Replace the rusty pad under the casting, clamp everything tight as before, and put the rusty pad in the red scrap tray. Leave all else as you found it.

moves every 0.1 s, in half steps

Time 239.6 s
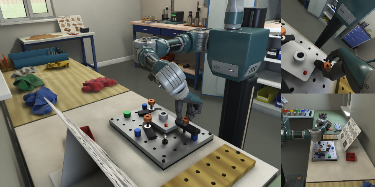C525 R537609423499600500576501565029t515524625i523569626m506568626r490540566l479539559e502556481

Rt500500499i500495500m500494500
Rt500505498i500497499m500497498
Rt501517496i499493498m500493497r500500498l500500498
Rt503527491i499489496m500489494r500500497
Rt503528491i498487496m499487495l501500497
R503498500500502500500t503528491i498486496m499486494r500500497
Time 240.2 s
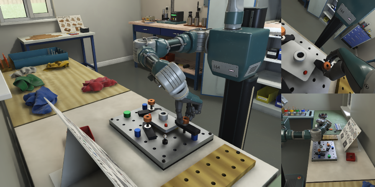C525 R537609423499600500576500565024t515527624i524566625m506566625r490540563l479539557e502556481

R503498500500522500500r500500497l501501498
R503498500500546500500l500500498
R503498500499574498500r500500497l500500498e467502557
R503498500497594500500
R503498500497606500500r500501497l500501498
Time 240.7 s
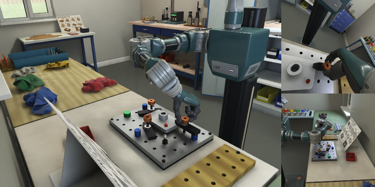C525 R537609423499600500595501530024t515527624i524566625m506566625r490540560l479540554e496556492

R502498499499608498500
R502498499499608498500e476468583
R502498499498606501500i498486495r500501498l500501498
R502498499497596500500e494434558
R500498497497584500500e502424537
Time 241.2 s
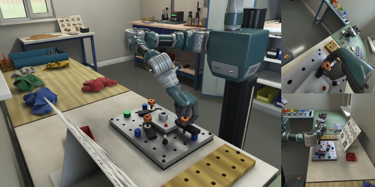C525 R537609423499600501579501438024t515527624i524566625m506566625r490542557l478541551e490547512

R500498497499576498500r499502499
R502498499499568498500
R502498499499564498500
R503498497500562500500e505490493
R502498499500570500500e492534494
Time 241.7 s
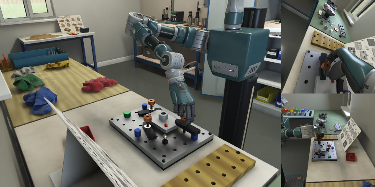C525 R537609423500600501521501402024t515527624i524566625m506566625r490543556l478542551e493533514

R502498499497582500500
R502498499497592500500
R502498499498600501500
R502498499498606501500e528500409
R502498499497610500500
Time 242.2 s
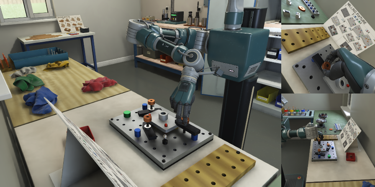C525 R537609423500600500441500419024t515527624i524566625m506566625r490543556l478542551e495539500

R502498499499610498500e544500403
R502498499500610500500
R502498499501610502500e549504415
R503500500502610499500e559466427
R501500502500610500500e560448441
